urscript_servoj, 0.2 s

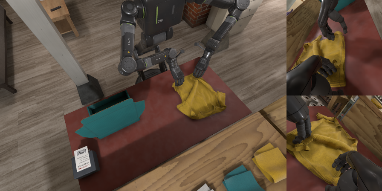R joints 65 30 -101 121 21 -82 92, 367 -43 39, 0 0 -100, 99 14 0, 47, tips 15 16 124, 21 78 125, 4 77 126, -13 78 122, -27 81 109. L joints 72 55 -107 116 55 -31 15, 365 134 25, 0 0 -100, -50 87 0, 47, tips 15 -16 124, 21 -77 125, 4 -78 125, -13 -78 122, -28 -80 110. Torso joints 338. Base. Camera 822 -502 932, -45 18 -88, 44 89 -5
servoj([1.1274, 0.5277, -1.7618, 2.1113, 0.3589, -1.4324, 1.6091]) # right
rq_move(130) # right
set_thumb([0.015, 0.016, 0.124]) # right
set_index([0.021, 0.078, 0.125]) # right
set_middle([0.004, 0.077, 0.126]) # right
set_ring([-0.013, 0.078, 0.122]) # right
set_little([-0.027, 0.081, 0.109]) # right
servoj([1.2576, 0.9535, -1.8659, 2.0201, 0.9621, -0.5329, 0.2541]) # left
rq_move(130) # left
set_thumb([0.015, -0.016, 0.124]) # left
set_index([0.021, -0.077, 0.125]) # left
set_middle([0.004, -0.078, 0.125]) # left
set_ring([-0.013, -0.078, 0.122]) # left
set_little([-0.028, -0.080, 0.110]) # left
set_torso([0.338])
set_base([0.000, 0.000, 0.0000])

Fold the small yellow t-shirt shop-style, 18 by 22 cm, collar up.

servoj([1.0925, 0.5116, -1.7747, 2.0714, 0.3173, -1.4163, 1.6205]) # right
rq_move(131) # right
set_little([-0.028, 0.080, 0.110]) # right
servoj([1.2340, 0.9449, -1.8648, 2.0028, 0.9384, -0.5197, 0.2605]) # left
rq_move(129) # left
set_thumb([0.015, -0.015, 0.124]) # left
set_index([0.021, -0.078, 0.125]) # left
set_ring([-0.012, -0.079, 0.122]) # left
set_base([0.000, 0.000, 0.0001])
